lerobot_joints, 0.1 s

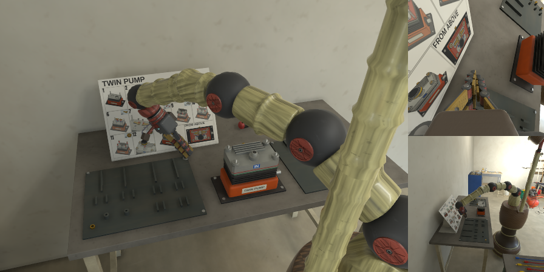R joints -36 61 16 40 -23 88 96, 663 333 832, -9 -55 -83, -79 -47 39, 0. Torso joints 175. Base. Camera -275 417 1582, 80 -12 -59, -15 -99 0
{"j1.pos": -36.4, "j2.pos": 61.3, "j3.pos": 16.2, "j4.pos": 39.8, "j5.pos": -23.0, "j6.pos": 87.8, "j7.pos": 96.3, "grip.pos": 0, "t1.pos": 175.1, "forward.pos": 0.0, "left.pos": 0.0, "turn_left.pos": 0.0}

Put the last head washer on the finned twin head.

{"j1.pos": -36.2, "j2.pos": 62.4, "j3.pos": 15.7, "j4.pos": 38.9, "j5.pos": -23.2, "j6.pos": 88.1, "j7.pos": 96.1, "grip.pos": 0, "t1.pos": 174.9, "forward.pos": 0.1, "left.pos": -0.1, "turn_left.pos": 0.0}
